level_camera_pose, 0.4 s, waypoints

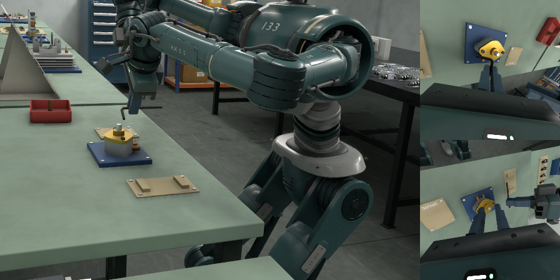R -157 235 1283, 21 82 -53, 31 -57 -76, 23. L -150 286 1165, -19 86 48, -32 -52 80, 5. Base. Camera 417, 2 29 96, 100 -7 0
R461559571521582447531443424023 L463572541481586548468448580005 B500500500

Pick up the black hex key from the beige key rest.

R466559565527571435527430434023 L457565553474573563473432568000
